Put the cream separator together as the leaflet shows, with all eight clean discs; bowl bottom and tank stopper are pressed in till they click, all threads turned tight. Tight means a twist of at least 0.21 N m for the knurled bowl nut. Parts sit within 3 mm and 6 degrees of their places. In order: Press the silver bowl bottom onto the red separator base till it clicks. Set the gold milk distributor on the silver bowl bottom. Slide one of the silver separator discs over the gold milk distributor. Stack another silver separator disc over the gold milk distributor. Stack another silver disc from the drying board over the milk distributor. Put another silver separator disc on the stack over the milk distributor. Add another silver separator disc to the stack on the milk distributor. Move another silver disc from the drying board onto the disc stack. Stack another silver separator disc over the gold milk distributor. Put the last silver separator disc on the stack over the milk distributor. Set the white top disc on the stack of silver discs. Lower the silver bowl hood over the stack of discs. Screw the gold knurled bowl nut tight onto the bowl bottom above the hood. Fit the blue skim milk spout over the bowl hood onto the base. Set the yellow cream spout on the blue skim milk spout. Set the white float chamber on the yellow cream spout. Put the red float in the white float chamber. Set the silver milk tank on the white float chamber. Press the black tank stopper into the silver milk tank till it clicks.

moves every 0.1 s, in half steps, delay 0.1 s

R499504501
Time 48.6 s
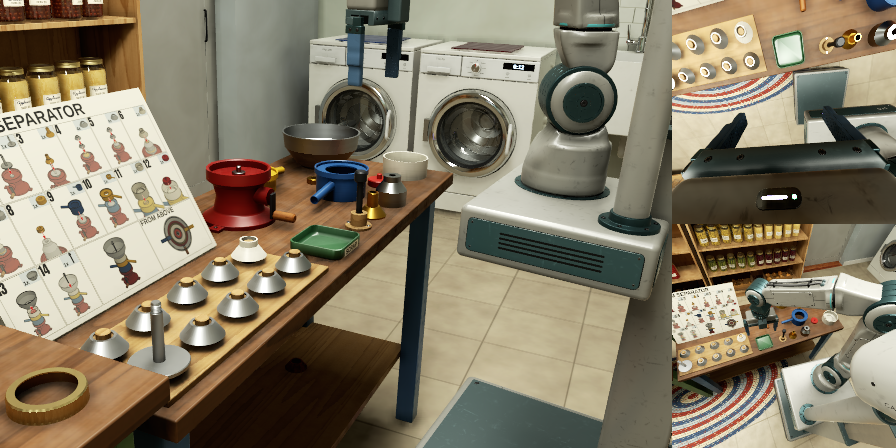C520 R516538511499600500551500586110e589452541

R497502500 B495500504
B482500514
B466499528
B453498540
R501502487 B448498545
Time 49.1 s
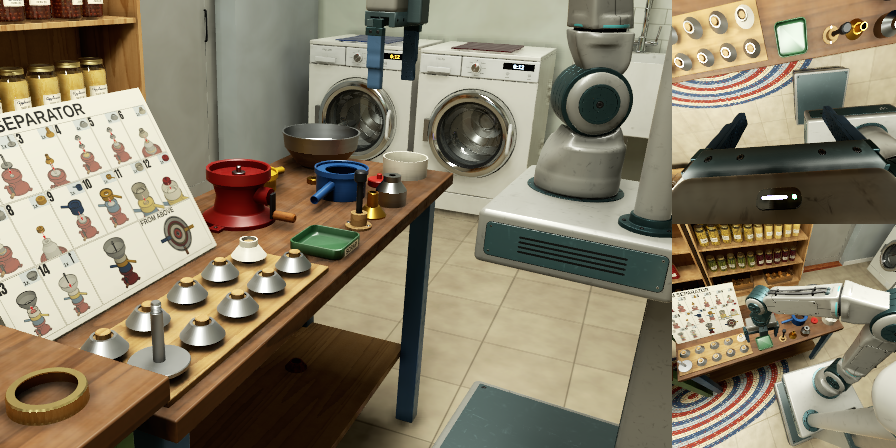C520 R527538500499600500545501589110e600452533

B451498540
R524488497 B459499532
B473499521
B491500508
R493502505 B502500508
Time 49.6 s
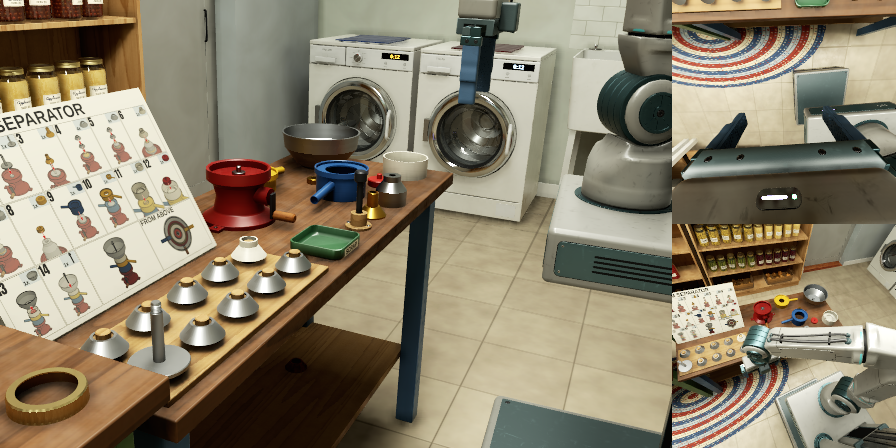C520 R548538481499600501536500593110e619452524

B507500517
R500500500 B508500532
R501500496 B510500545
B512500556
B514501564
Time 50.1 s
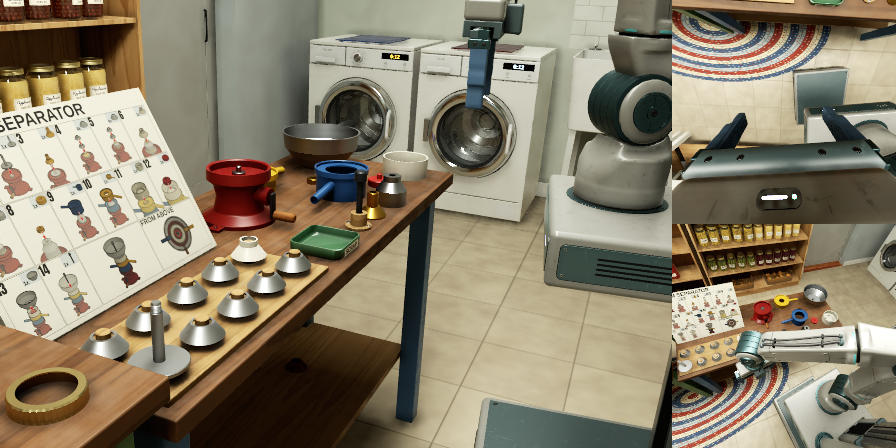C520 R549538472499600500525500597110e615452523

B516501571
B517501576
R501500499 B518501580
B519501583
B519501584
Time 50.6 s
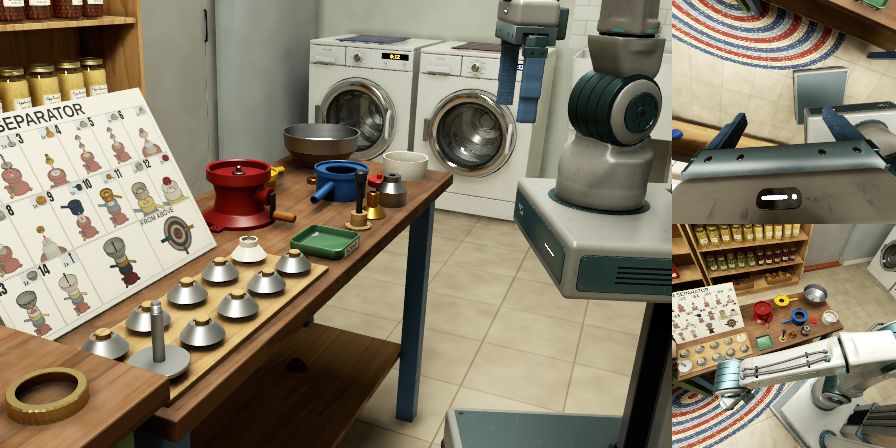C520 R558538451499600500498500600110e607452518

B519501583
B518501580
B517501574
B515501567
B513501559
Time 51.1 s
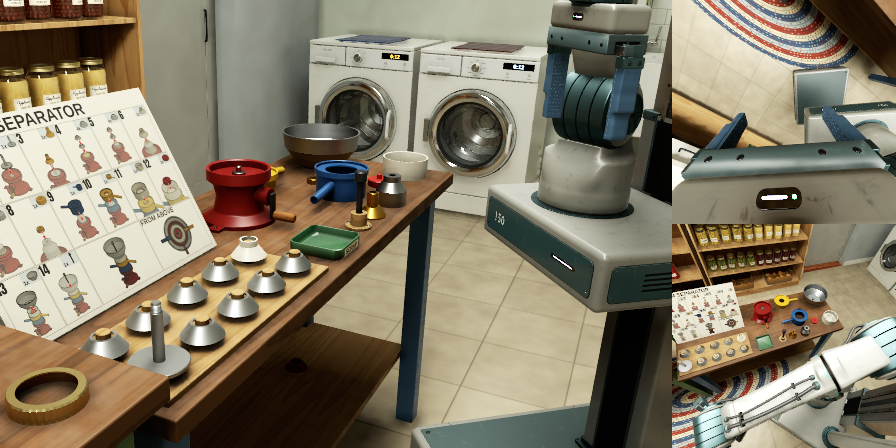C520 R571538434499600500471500596110e601452511

R499500501 B511501549
B510501542
B507500527
R492494527 B504500512
R500494518 B502500499
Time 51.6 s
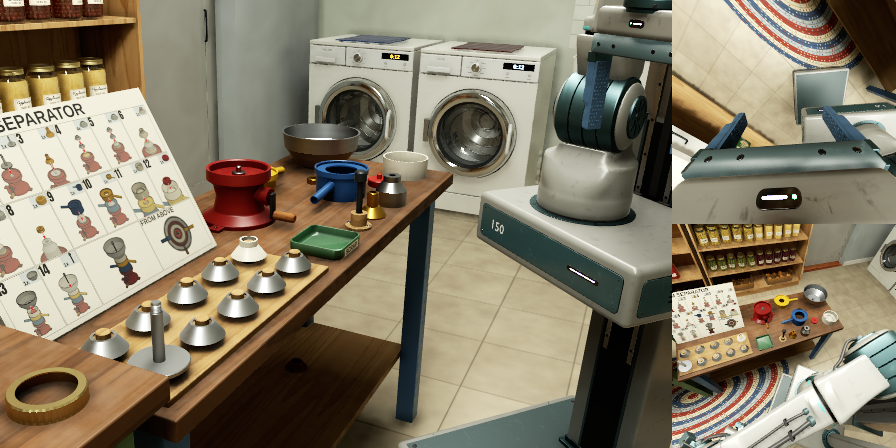C520 R580538427499600499459500591110e602452512

R492502503 B505500484
B511500465
B518499448
R492504501 B522499436
B525499431
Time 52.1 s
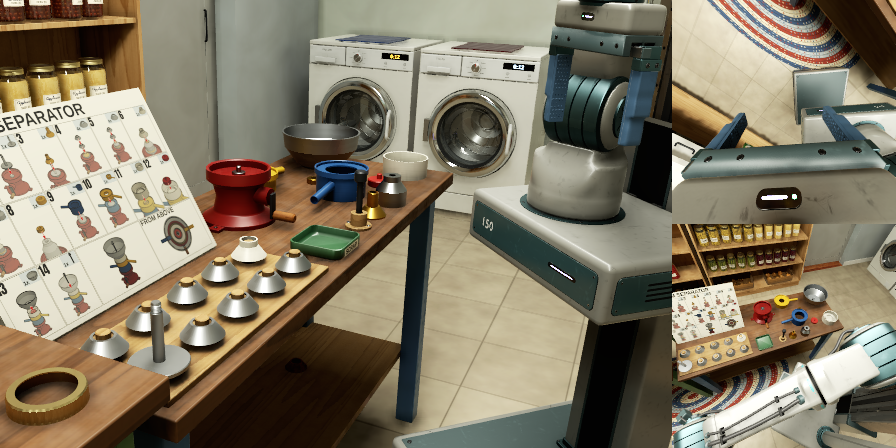C520 R560538429499600500471500596110e594452511

B525499431
B525498429
B522499438
B517499454
B509500475
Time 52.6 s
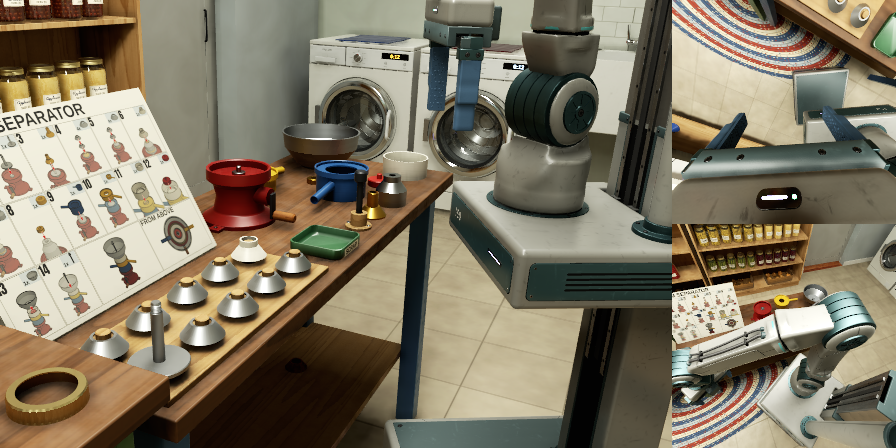C520 R530539440500600501493499600110e573452508

R504496511 B502500491
hold
hold
hold
hold
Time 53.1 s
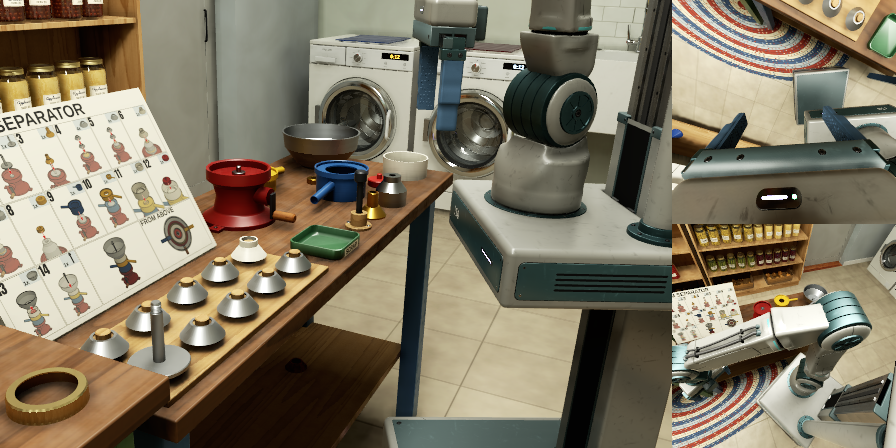C520 R529538442499600500495500600110e573452508

hold
R499502499
hold
hold
R480512496500494500460
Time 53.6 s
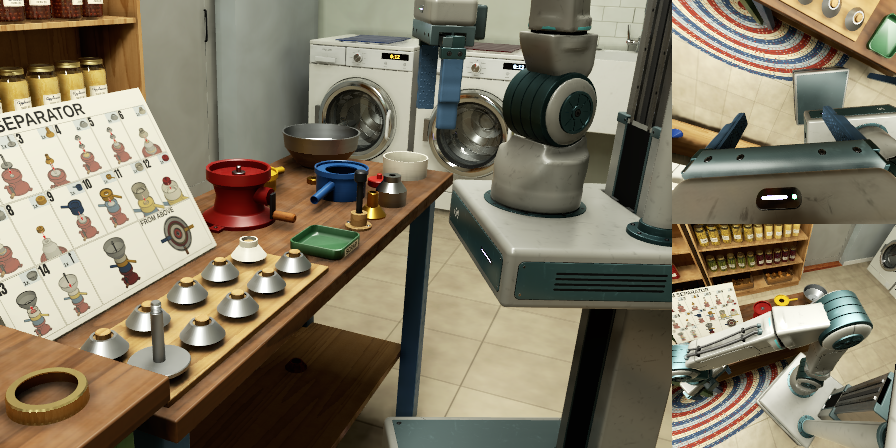C520 R529538442499600500495500600110e573452509

R461524492500486500460
R438538485501478499460
R425546479501472499469
R408556475500464500500
R396562472500460500500
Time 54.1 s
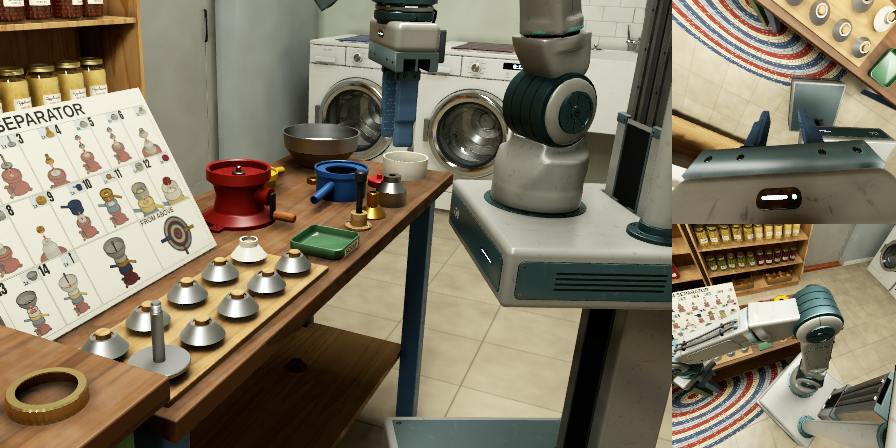C520 R513547438500600500473500596040e557456501

R389566471500458500500
R389568471500458500500
R389566471500458500500
R390566470500458500500
R390566470500456500500
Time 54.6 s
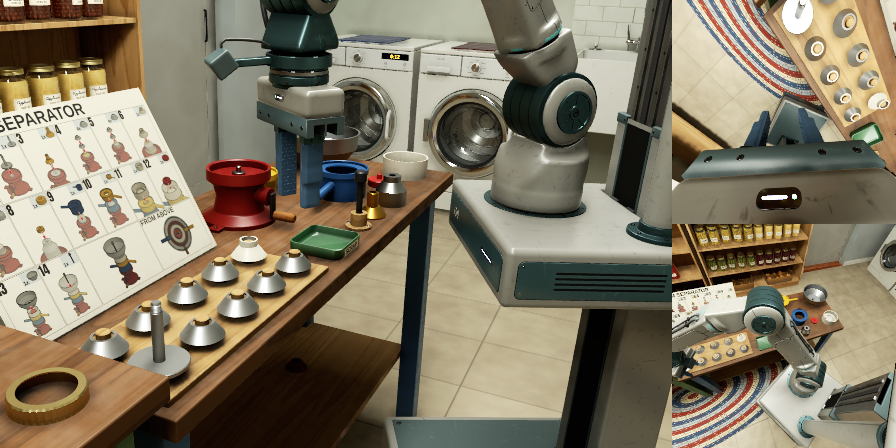C520 R488562432500600501443500582040e535467493

R392566471499456501500
R392566471499458501500
R392564471500458500500
R403558473500462500500
R422550477499470501500
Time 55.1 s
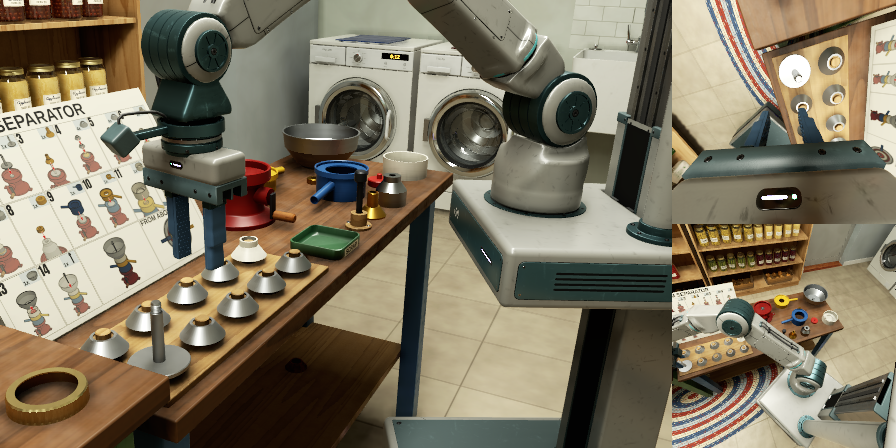C520 R458579424501600501414500552040e509494483

R446540482499480501500
R464532487500486500500
R480520493
hold
R496502499499500501500
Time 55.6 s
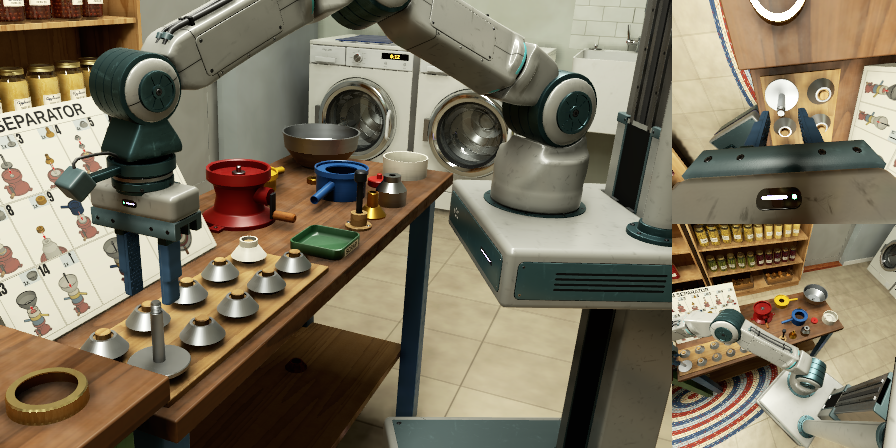C520 R450586421500600500409500542040e505505480

hold
R496502499
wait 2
R494504498
R493504496
hold
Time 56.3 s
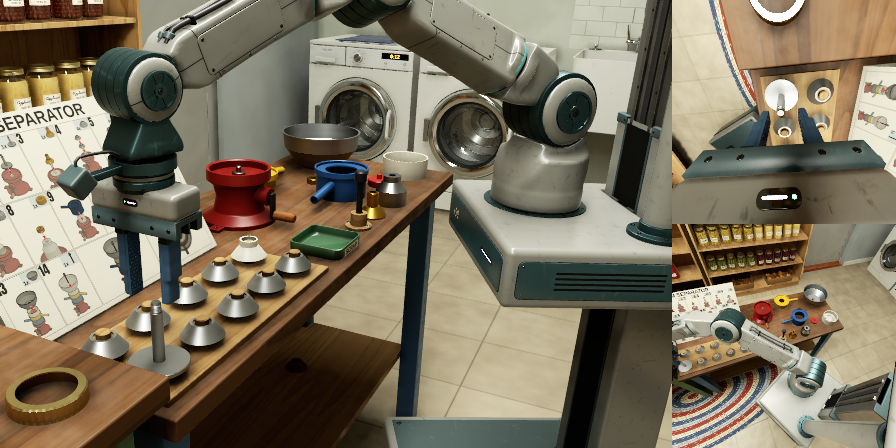C520 R450586421500600500409500542040e504504480

hold
hold
R500514494
R504528490
R502550491
R498564496
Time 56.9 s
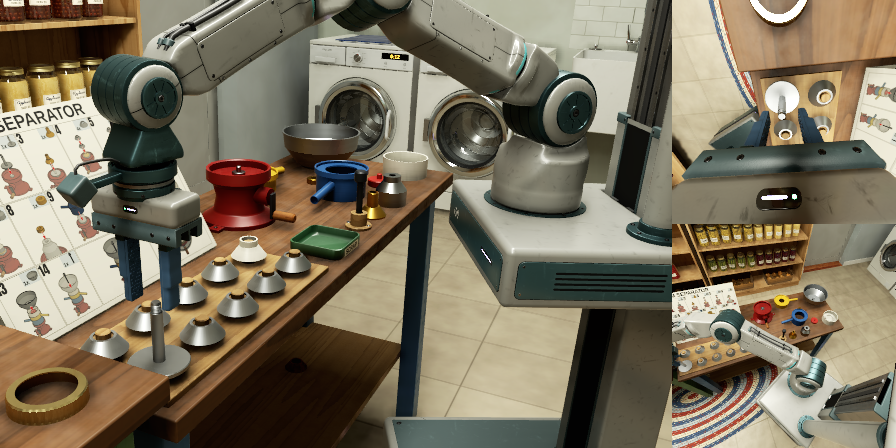C520 R451589420500600500409500542040e504507479

R497572497
R497568497
R497550497
R496532499
R496516499
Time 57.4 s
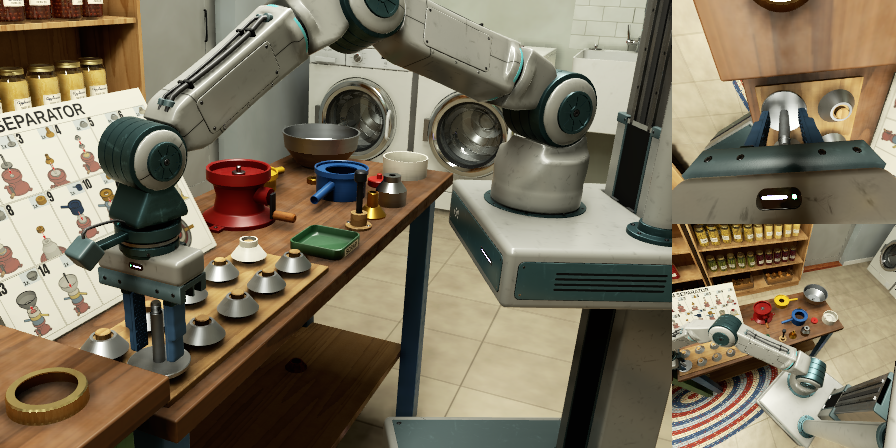C520 R451604420500600500409500542040e502513477

hold
hold
R497502497
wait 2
R496502499500498500460
hold
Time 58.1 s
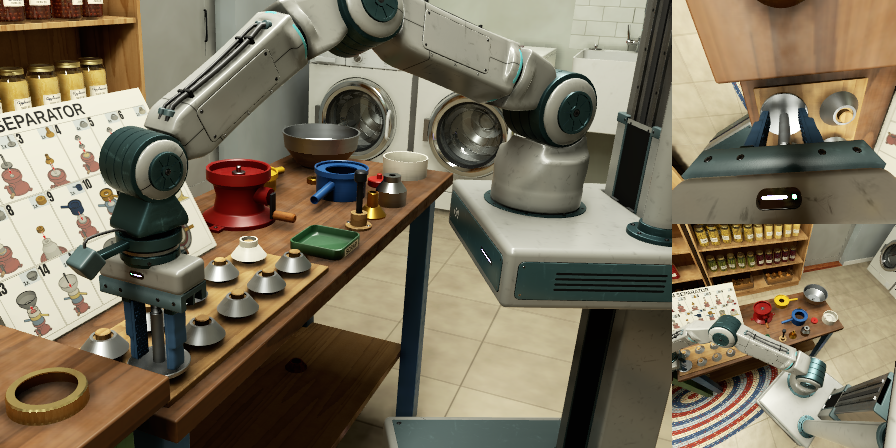C520 R451606420500600500409500542040e502513477

R497504497500500500500
R497504497
R497492497
R496472499
R496450510
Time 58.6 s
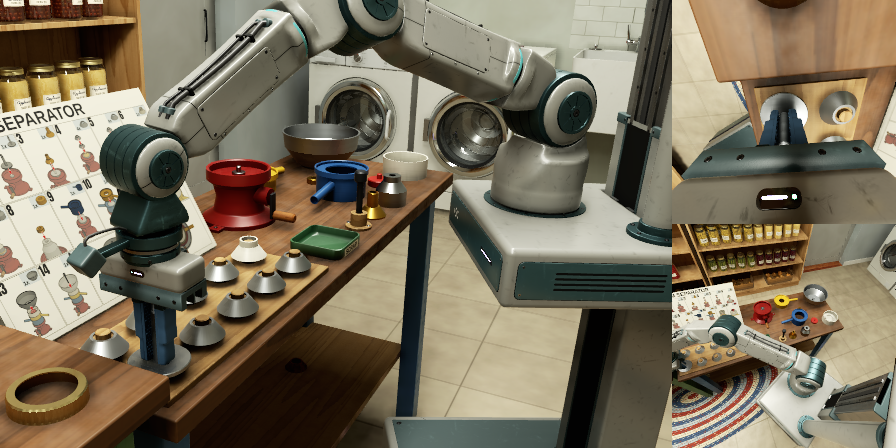C520 R451603420500600500409500542013e502512478

R496436529
R497442561e521412561
R498462599
R499480625
R500486633500500497500
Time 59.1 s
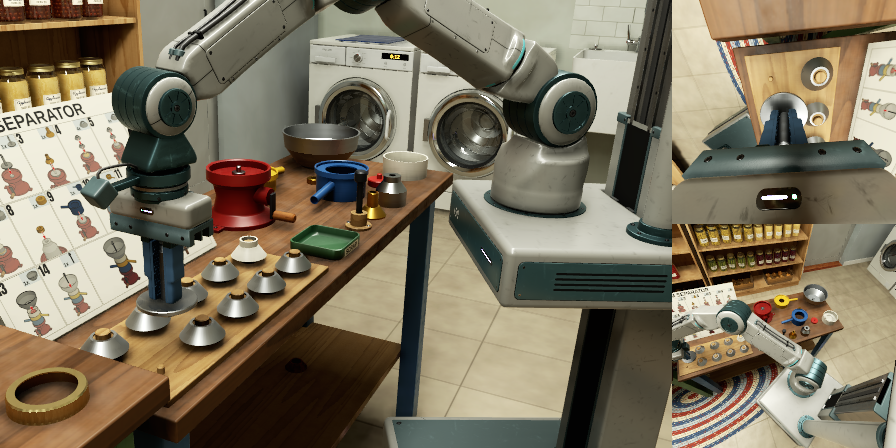C520 R451591439499600500409499542013e504496493

R501486632
R501486632
R502486630
R501486632
R501486632
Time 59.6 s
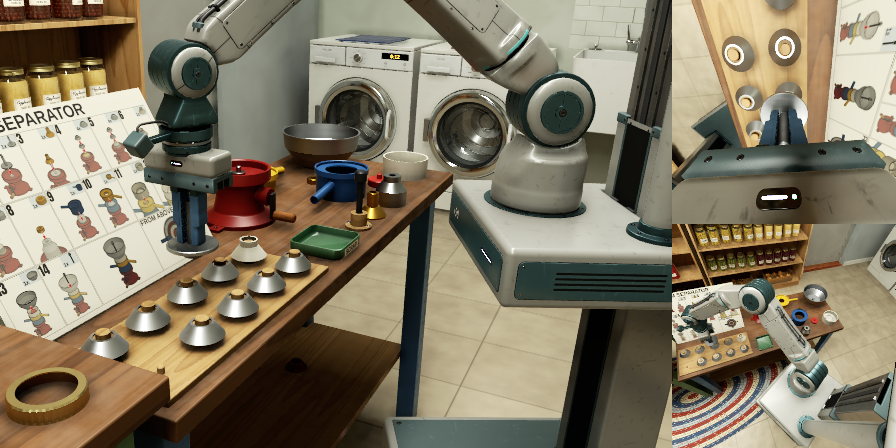C520 R452587474500600500409500542013e510484514

R501486632
R501488632
R501488632
R501488632
R501486632e554466569
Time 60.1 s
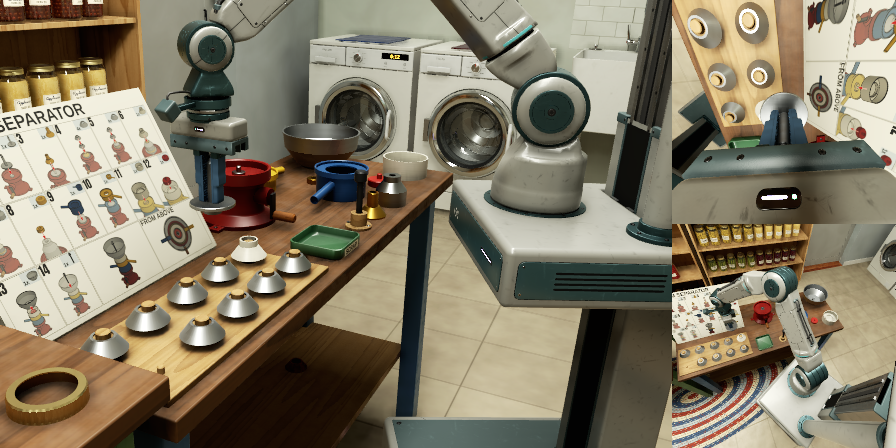C520 R454583509500600500409500542013e517478531

R501486632499500499500e554472566
R500486633e552474559
R501488632e552476553
R501488632
R502490622
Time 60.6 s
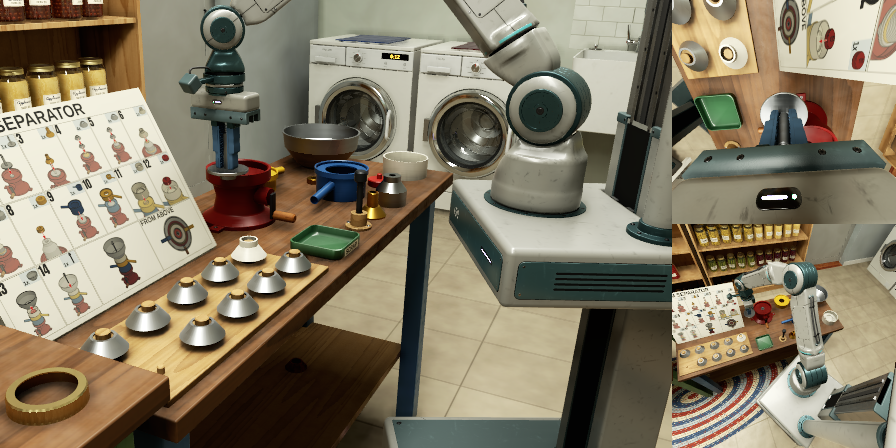C520 R455579543500600500409500541013e524477547

R500492606
R501496584
R500500561
R498502536
R497504516
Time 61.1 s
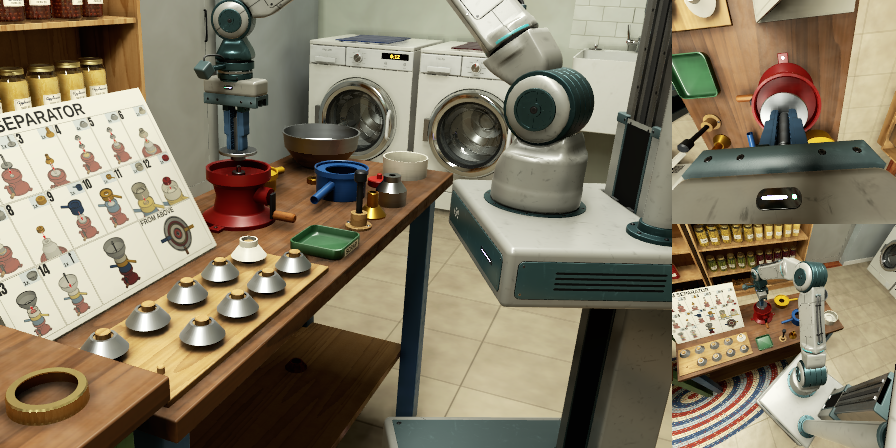C520 R456578563500600500409500542013e526479555

hold
hold
hold
R497504497
R496508496
R496518496
